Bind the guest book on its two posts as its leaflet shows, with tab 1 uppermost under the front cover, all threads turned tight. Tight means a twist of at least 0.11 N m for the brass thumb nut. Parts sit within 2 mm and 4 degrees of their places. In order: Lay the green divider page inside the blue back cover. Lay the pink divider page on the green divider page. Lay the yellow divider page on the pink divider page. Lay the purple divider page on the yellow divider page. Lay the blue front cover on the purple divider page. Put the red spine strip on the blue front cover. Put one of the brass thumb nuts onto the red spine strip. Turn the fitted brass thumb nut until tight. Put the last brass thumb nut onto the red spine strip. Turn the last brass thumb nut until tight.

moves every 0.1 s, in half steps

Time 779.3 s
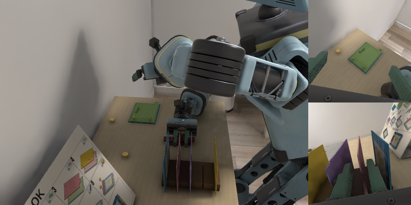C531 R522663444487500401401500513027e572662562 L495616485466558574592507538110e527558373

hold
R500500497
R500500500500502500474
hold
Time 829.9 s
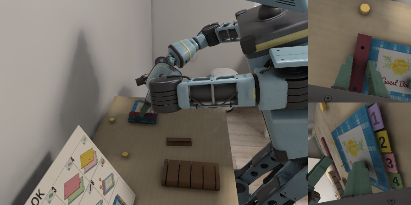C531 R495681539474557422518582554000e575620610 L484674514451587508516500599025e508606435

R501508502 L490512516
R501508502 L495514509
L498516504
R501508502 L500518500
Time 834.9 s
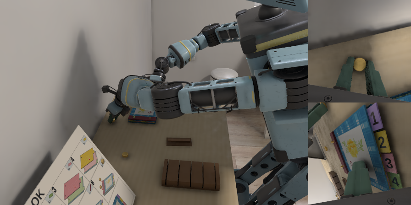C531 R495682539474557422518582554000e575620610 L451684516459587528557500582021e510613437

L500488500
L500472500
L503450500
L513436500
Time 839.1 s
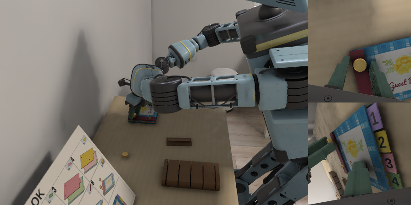C531 R495682540473557422518582554000e575620610 L475679517479597514557500582036e509607438

L500500500481500474500
L500500500484500477500
L500500500486500480500
L500500500491500486500
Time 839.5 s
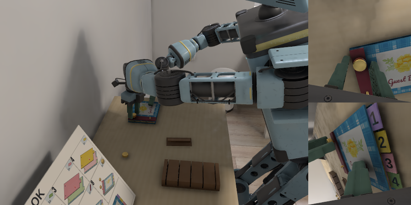C531 R495682540473557422518582554000e575620610 L475679516497600502557500582036e513608449

L500500500496500493500
hold
hold
L501502502498454501500
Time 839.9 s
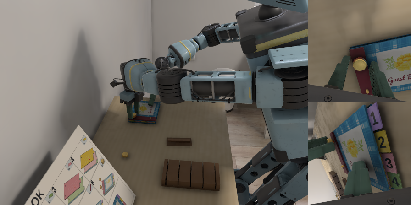C531 R495682540473557422518582554000e575620610 L476679516500600501557499582036e514608451

L503502500498416501500
L500502500500438500500
L499502498500476500500
hold
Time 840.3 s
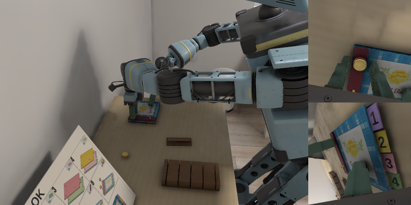C531 R495682540473557422518582554000e575620610 L476679516500600500519500598036e514608451

L500500500500500500464
hold
L498500501
hold
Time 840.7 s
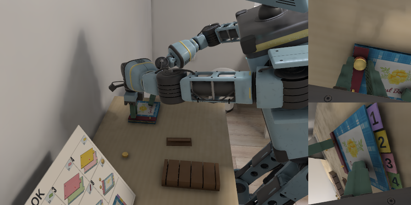C531 R495682540473557422518582554000e575620610 L476679516500600500519500598021e514608451

L498500501500508500500
L498500501500542500500
L498500501500580500500
L498500501500598500500
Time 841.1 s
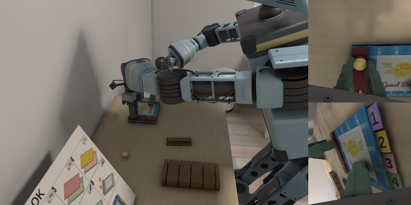C531 R495682540473557422518582554000e575620610 L476679516500600500547500588021e514608451

L498500501500600500500
L500500503500600500500
L500500503500602500500
L501502502500602500500
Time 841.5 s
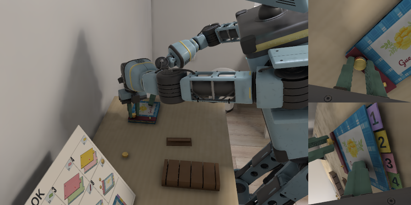C531 R495682540473557422518582554000e575620610 L476679516500600500591500540021e514608451

R500508500 L501502502502602499500
L503502503500602500500
L503502503500600500500
L503502503500600497500
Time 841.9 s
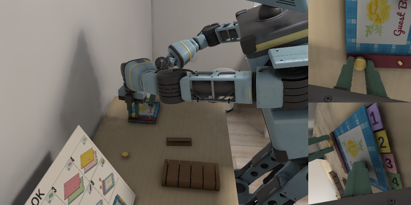C531 R495682540474557422518582554000e575620610 L475679516499600501594501466021e514608451

L503502503500602497500
L504502502500602500500
L504502502500602500500
L504502502500602497500
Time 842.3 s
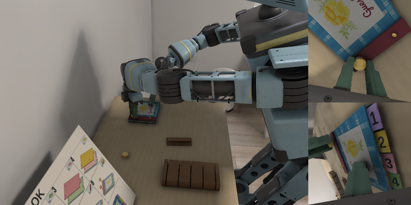C531 R495682540474557422518582554000e575620610 L475679516499600501537501407021e514608451

L504502502499600498500
L504502502499602498500
L504502502499602498500
L503502500499602498500
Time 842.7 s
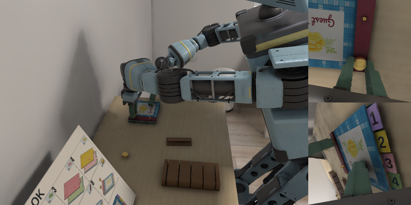C531 R495682540474557422518582554000e575620610 L475679517500600501463501407021e514608452

L504502499499594498500
L504502499499558498500
L502502499499522498500
hold
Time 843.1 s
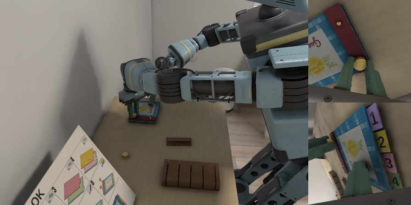C531 R495681539474557422518582554000e575620610 L476679517500600501426501432021e514608452

hold
L502502499500500500510
hold
hold
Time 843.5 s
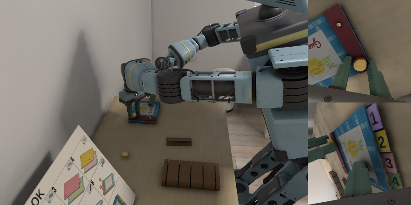C531 R495681539474557422518582554000e575620610 L476679516500600501426501433031e514608451

L500500500499498498500
L498500501499492498500
L498500501500454500500
L498502501500414500500
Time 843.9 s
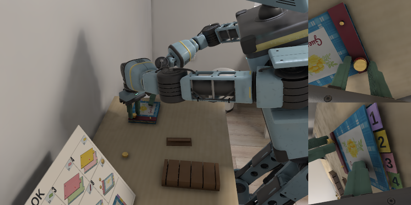C531 R495681539474557422518582554000e575620610 L476679517500600500436501423031e514608452

L499500498500396500500
L500500500500392500500
L498500501500392500500
L498502501500390500500
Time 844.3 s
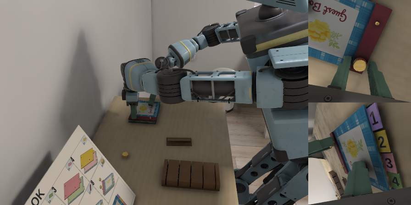C531 R495681539474557422518582554000e575620610 L476679516500600501510501401031e514608451

L498500501500392500500
L498500501500392500500
L500500500500392500500
L500502500500390500500
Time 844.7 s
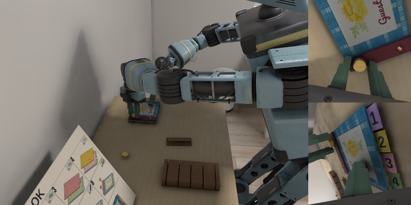C531 R495681539474557422518582554000e575620610 L476679517500600501579500439031e514608451

L497502500500390500500
L498500501500392500500e500494503
L500500500500392500500
L500500500500392500500
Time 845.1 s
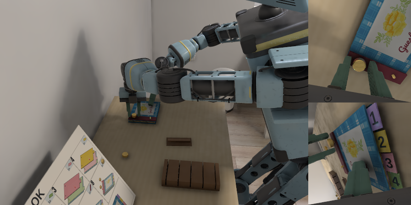C531 R495681539474557422518582554000e575620610 L476679517500600501600500505031e514607451

L499502498500390500500
L497500500500392500500
L498500501500392500500
L500502500500392500500
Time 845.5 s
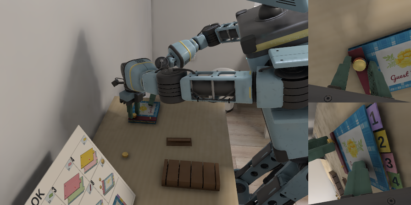C531 R495681539474557422518582554000e575620610 L476679516500600501557500582031e514608451

L500502500500390500500
L500500500499390498500
L498500501499392498500
L498500501500392500500
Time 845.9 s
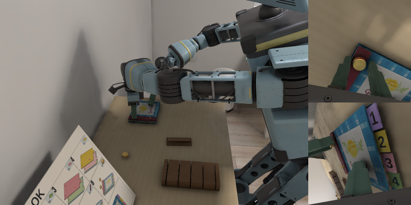C531 R495681539474557422518582554000e575620610 L476679516500600500479500598031e514608452

L500500500500392500500
L500500500500392500500
L500502500500392500500
L498500501500392500500
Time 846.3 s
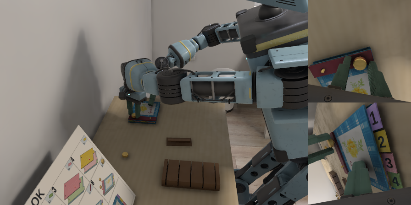C531 R495681539474557422518582554000e575620610 L476679516500600501421500561031e514608451

L497500500500390500500
L500500500500398500500
L500502500499438498500
L498502501499478498500
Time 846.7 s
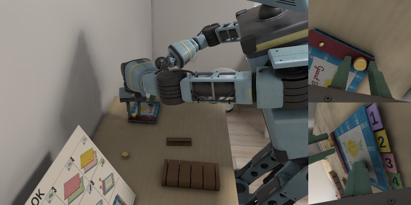C531 R495681539474557422518582554000e575620610 L476679516500600500401500488031e514609451

hold
L500500500500500500469
hold
hold
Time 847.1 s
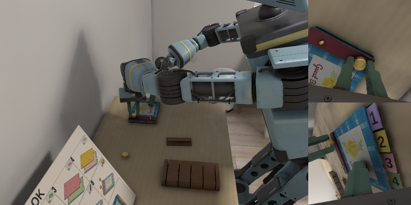C531 R495681539474557422518582554000e575620610 L476679516501600500401501486021e514609452

hold
L500500500500508500500
L500500500500546500500
L500500500500586500500
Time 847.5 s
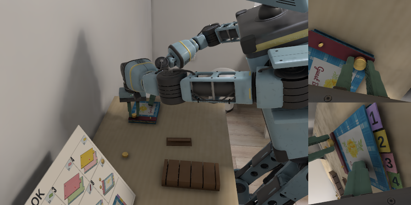C531 R495681539474557422518582554000e575620610 L476679516500600500400501492021e514609452

L500500500500604500500
L498500501500608500500
L498500501500608500500
L498500501500608500500
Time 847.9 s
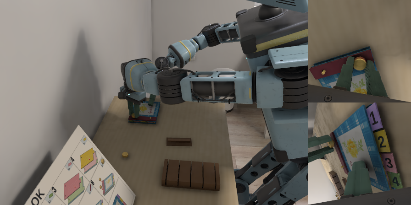C531 R495681539474557422518582554000e575620610 L476679516500600500430500571021e514608452

L498500501500610500500
L498500501500610500500
L498500501500608500500
L498500501500608500500
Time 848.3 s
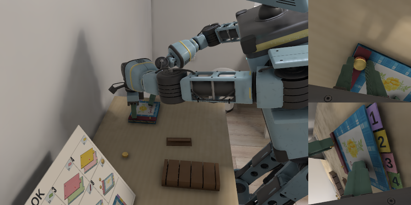C531 R495681539473557422518582554000e575620610 L476679516500600500504500600021e514608451

L498502501500608500500
L498502501500608500500
L498502501500610500500
L500502503500610500500
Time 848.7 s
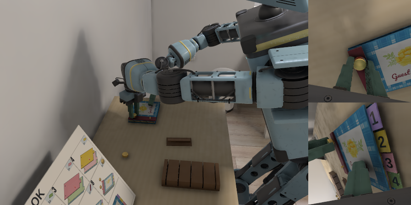C531 R495681539473557422518582554000e575620610 L476679516499600500575500566021e514608451

L500502503500608500500
L500502503500608500500
L500502503500608500500
L501502504500608500500
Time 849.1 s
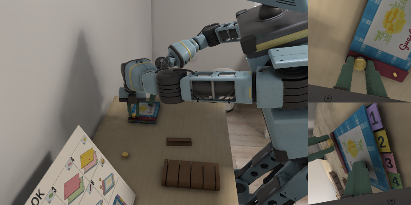C531 R495681540473557422518582554000e575620610 L476679516499600501600501491021e514608451

L503502503500608500500
L503502503499610498500
L503502503500610497500
L503502503500608497500
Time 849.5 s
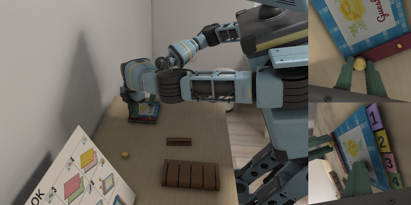C531 R495681540473557422518582554000e575620610 L475679516500600501562501421021e514608451

L503502503502608499500
L504502502500608500500
L504502502500608500500
L503502500499608498500
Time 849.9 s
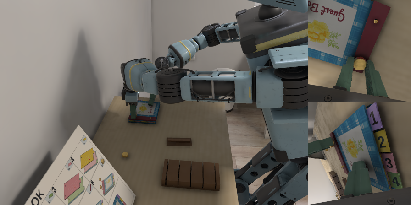C531 R495681540474557422518582554000e575620610 L475679516499600501486501401021e514607451

L503502500499608498500
L503502500499602498500
L503502500499564498500
L503502500499524498500
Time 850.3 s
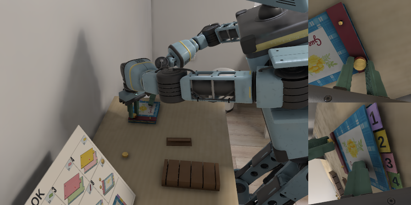C531 R495681540474557422518582554000e575620610 L476679517500600501427501431021e514607452

hold
hold
L502502499500498500510
hold
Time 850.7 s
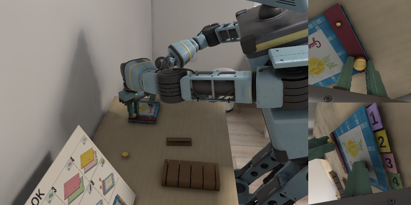C531 R495681540474557422518582554000e575620610 L476679517500600501426501433028e514608451

hold
hold
L498500501499492498500
L498500501499456498500
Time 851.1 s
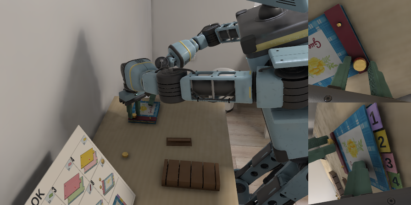C531 R495681540474557422518582554000e575620610 L476679516500600501428501431031e514608452

L500502500500414500500
L500502500500394500500
L500500500500392500500
L498500501500392500500
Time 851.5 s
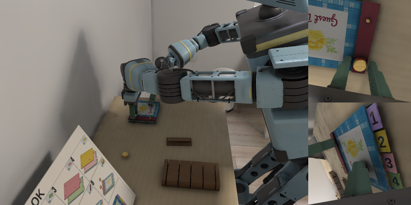C531 R495681540474557422518582554000e575620610 L476679516501600501490501401031e514608452

L498500501500390500500
L498500501500392500500
L500500500500392500500
L500502500500392500500
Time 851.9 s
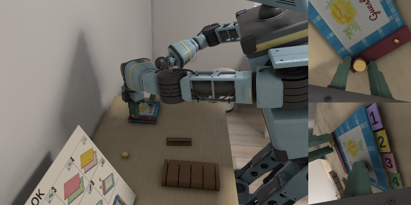C531 R495681540474557422518582554000e575620610 L476679517500600501565500424031e514608451

L499502498500392500500
L498500501500392500500
L498500501500392500500
L500500500500392500500
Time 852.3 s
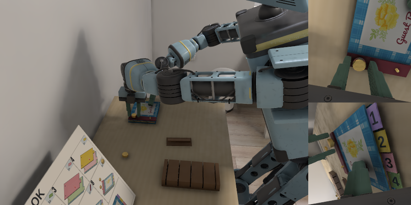C531 R495681540474557422518582554000e575620610 L476679517500600501599500485031e514608451

L500500500500390500500e498494501
L498500501500390500500
L498500501500392500500
L499502498499392498500
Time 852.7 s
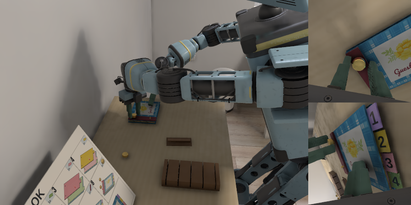C531 R495681540474557422518582554000e575620610 L476679517500600501572500569031e514607451

L499502498500392500500
L500500500500390500500
L500500500500390500500
L498500501500392500500
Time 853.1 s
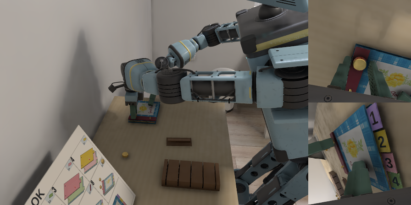C531 R495681540474557422518582554000e575620610 L476679516500600501499499600031e514608451

L498500501500392500500
L500500500499390498500
L500502500499392498500
L500502500500392500500
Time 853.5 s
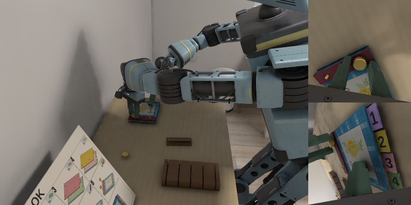C531 R495681540474557422518582554000e575620610 L476679516500600500427500568031e514608452

L500500500500392500500
L498500501500390500500
L498500501500398500500
L500500500500438500500
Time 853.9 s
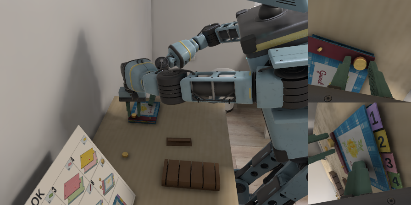C531 R495681540474557422518582554000e575620610 L476679517500600501400500504031e514608451

L500502500500478500500
hold
L498500501499500498469
hold
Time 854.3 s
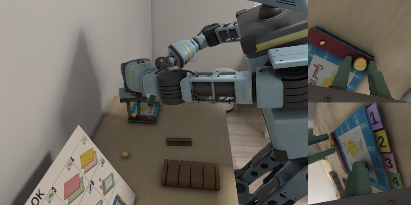C531 R495681539474557422518582554000e575620610 L476679516500600500401500486022e514609452

L500500500
hold
L500500500500508500500
L500500500500546500500
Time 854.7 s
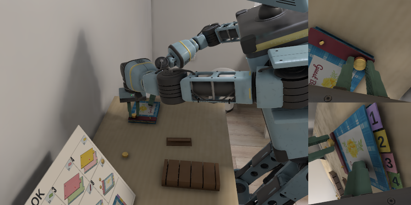C531 R495681539474557422518582554000e575620610 L476679516501600500401501486021e514609452

L500500500500586500500
L500500500500604500500
L500500500500608500500
L500500500500608500500
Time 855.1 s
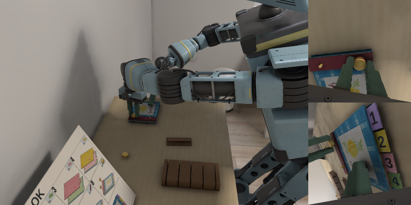C531 R495681539474557422518582554000e575620610 L476679516500600500417500555021e514608452

L498500501500608500500
L498500501500608500500
L498500501502608499500
L498500501502610499500
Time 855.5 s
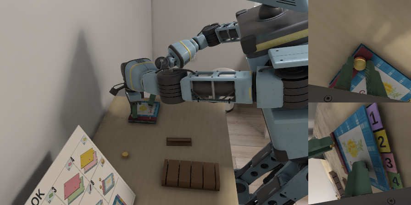C531 R495681539474557422518582554000e575620610 L476679516500600500482500598021e514608452

L498500501500610500500
L498502501500608500500
L498502501500608500500
L500502503500610500500
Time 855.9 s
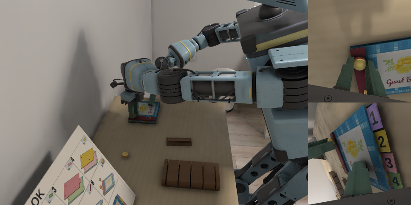C531 R495681540473557422518582554000e575620610 L476679516500600500559500580021e514608452

L500502503502610499500
L500502503502608499500
L500502503502608499500
L500502503502608499500
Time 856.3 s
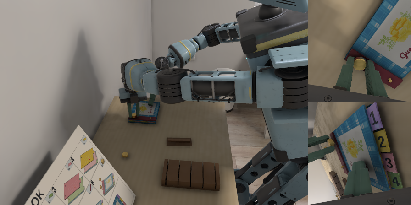C531 R495681540473557422518582554000e575620610 L476679516500600500599500512021e514608452

L500502503502610499500
L501502502502610499500
L501502502502608499500
L501502502500608500500
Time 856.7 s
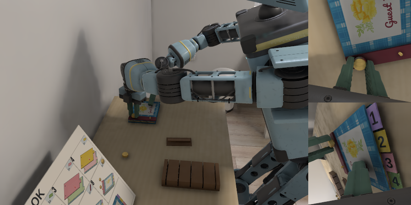C531 R495681540473557422518582554000e575620610 L476679516500600501577501436021e514608451

L501502502500608500500
L501502502500608500500
L501502502500608500500
L501502502499608498500
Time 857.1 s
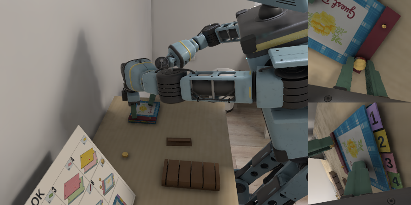C531 R495681540474557422518582554000e575620610 L476679516500600501507501400021e514607451

L501502502499610498500
L501502502500610500500
L501502502500602500500
L501502502499562498500
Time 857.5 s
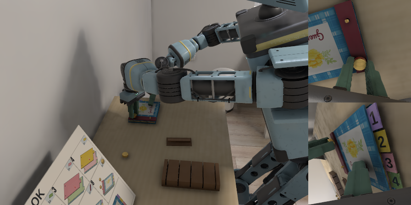C531 R495681540474557422518582554000e575620610 L476679516500600501434501425021e514607451

L501502502499522498500
hold
hold
L501502502500500500510
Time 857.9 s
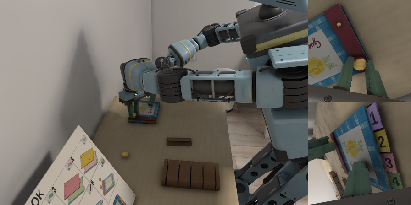C531 R495681540474557422518582554000e575620610 L476679516500600500426500432021e514607452

hold
L499502498
hold
L499500498500492500500
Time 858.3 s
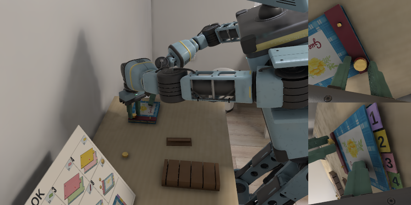C531 R495681540473557422518582554000e575620610 L476679517500600500426500433031e514608452

L500500500500454500500
L498500501500414500500
L498500501500396500500
L500500500500392500500
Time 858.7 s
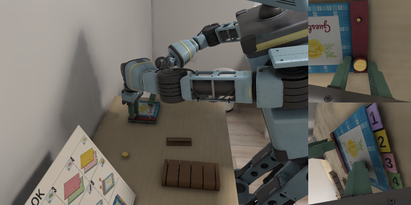C531 R495681540473557422518582554000e575620610 L476679517500600500461500408031e514608452

L500500500500390500500
L497502500500392500500
L498502501500392500500
L500500500500392500500
